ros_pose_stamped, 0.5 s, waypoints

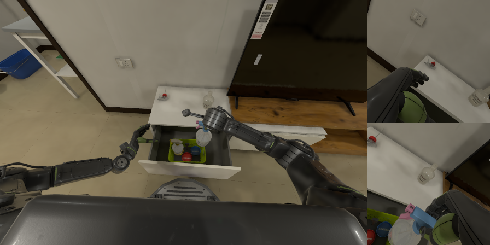R 439 -99 616, 0 0 -100, 97 -26 0, 14, tips 16 32 125, 21 61 125, 4 61 126, -13 63 120, -27 58 109. L 428 190 542, 53 -77 -35, -82 -57 1, 96, tips 15 11 123, 21 -104 124, 4 -104 125, -13 -105 122, -28 -102 104. Base. Camera 92 6 1139, 57 2 -82, 4 -100 0
right_pose: {position: {x: 0.4390, y: -0.0991, z: 0.6159}, orientation: {x: 0.794, y: 0.607, z: -0.001, w: 0.000}}
right_gripper: {position: 0.0141}
right_thumb: {thumb_x: 0.0156, thumb_y: 0.0317, thumb_z: 0.1245}
right_index: {index_x: 0.0211, index_y: 0.0608, index_z: 0.1250}
right_middle: {middle_x: 0.0040, middle_y: 0.0609, middle_z: 0.1255}
right_ring: {ring_x: -0.0127, ring_y: 0.0629, ring_z: 0.1204}
right_little: {little_x: -0.0275, little_y: 0.0576, little_z: 0.1090}
left_pose: {position: {x: 0.4282, y: 0.1896, z: 0.5418}, orientation: {x: 0.728, y: -0.378, z: 0.505, w: 0.269}}
left_gripper: {position: 0.0960}
left_thumb: {thumb_x: 0.0149, thumb_y: 0.0110, thumb_z: 0.1233}
left_index: {index_x: 0.0209, index_y: -0.1043, index_z: 0.1245}
left_middle: {middle_x: 0.0038, middle_y: -0.1043, middle_z: 0.1253}
left_ring: {ring_x: -0.0128, ring_y: -0.1047, ring_z: 0.1217}
left_little: {little_x: -0.0280, little_y: -0.1021, little_z: 0.1036}
base: {forward: 0.0000, left: 0.0000, turn_left: 0.000}

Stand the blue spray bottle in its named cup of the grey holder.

right_pose: {position: {x: 0.4391, y: -0.1003, z: 0.6161}, orientation: {x: 0.794, y: 0.607, z: -0.001, w: -0.001}}
right_gripper: {position: 0.0000}
right_thumb: {thumb_x: 0.0151, thumb_y: 0.0524, thumb_z: 0.1173}
right_index: {index_x: 0.0204, index_y: 0.0482, index_z: 0.1208}
right_middle: {middle_x: 0.0045, middle_y: 0.0521, middle_z: 0.1217}
right_little: {little_x: -0.0275, little_y: 0.0575, little_z: 0.1090}
left_pose: {position: {x: 0.4283, y: 0.1884, z: 0.5422}, orientation: {x: 0.728, y: -0.378, z: 0.505, w: 0.268}}
left_thumb: {thumb_x: 0.0156, thumb_y: 0.0110, thumb_z: 0.1233}
left_index: {index_x: 0.0209, index_y: -0.1045, index_z: 0.1253}
left_middle: {middle_x: 0.0038, middle_y: -0.1049, middle_z: 0.1256}
left_ring: {ring_x: -0.0128, ring_y: -0.1054, ring_z: 0.1218}
left_little: {little_x: -0.0284, little_y: -0.1037, little_z: 0.1032}
base: {forward: -0.0010, left: 0.0070, turn_left: 0.004}
